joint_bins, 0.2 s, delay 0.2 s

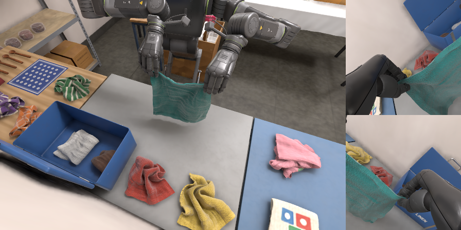R joints 107 16 -86 103 52 -89 84, 527 24 1080, 26 1 -97, 97 2 26, 0, tips 13 40 125, 21 52 126, 4 53 127, -13 48 121, -28 49 110. L joints 89 58 -65 106 68 -66 31, 560 231 1080, 24 -8 -97, -92 31 -26, 0, tips 15 -39 125, 20 -53 126, 3 -51 126, -12 -47 122, -27 -48 110. Torso joints 261. Base. Camera 972 209 1514, -53 -14 -84, -25 97 0

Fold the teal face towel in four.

128 128 128 128 128 128 128 0 128 128 128 128 128 128 128 128 128 128 128 128 128 128 128 128 128 128 128 128 128 128 0 128 128 128 128 128 128 128 128 128 128 128 128 128 128 128 128 128 128 128
